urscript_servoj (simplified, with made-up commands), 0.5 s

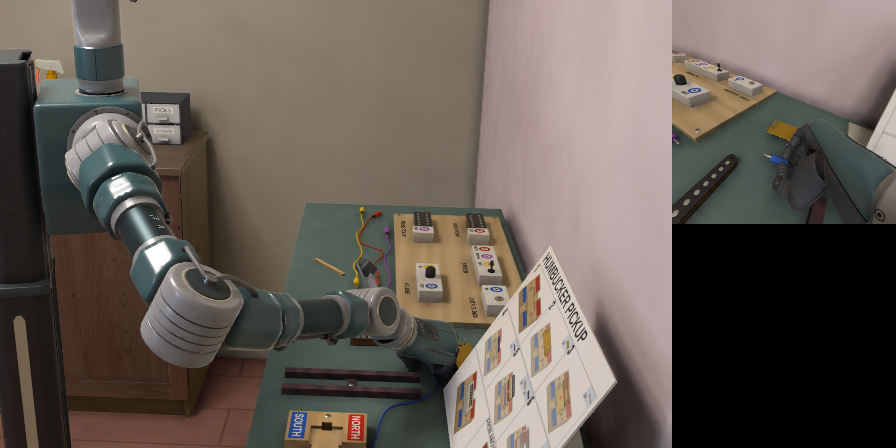R joints 38 70 -63 106 -132 24 -119, 542 -220 -3, 14 47 -87, 99 -6 13, 0, tips 19 35 106, 19 55 108, 6 43 70, -10 40 62, -21 39 56. Torso joints 642. Base. Camera 98 -1476 713, 21 92 -34, 98 -22 2
servoj([0.6704, 1.2194, -1.0918, 1.8576, -2.3071, 0.4168, -2.0745])
rq_move(255)
set_thumb([0.019, 0.035, 0.106])
set_index([0.019, 0.055, 0.108])
set_middle([0.006, 0.043, 0.070])
set_ring([-0.010, 0.040, 0.062])
set_little([-0.021, 0.039, 0.056])
set_torso([0.642])
set_base([0.000, 0.000, 0.0000])

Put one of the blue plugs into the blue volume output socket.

servoj([0.6582, 1.2337, -1.0745, 1.8928, -2.3349, 0.4360, -2.0382])
set_thumb([0.021, 0.057, 0.091])
set_index([0.024, 0.034, 0.092])
set_middle([0.006, 0.043, 0.065])
set_ring([-0.010, 0.040, 0.058])
set_little([-0.021, 0.040, 0.053])
set_base([0.000, 0.000, -0.0001])
